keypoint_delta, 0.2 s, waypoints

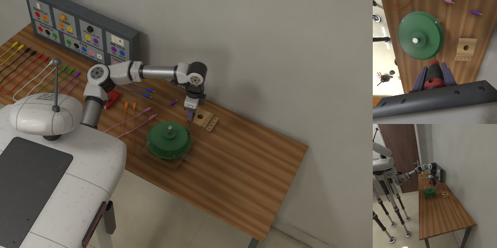R 128 1352 1132, -1 100 0, 25 0 97, 32. Base. Camera 1569, 6 78 62, 100 -8 0

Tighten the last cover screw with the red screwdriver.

R500503501500500536504500464 B500500500
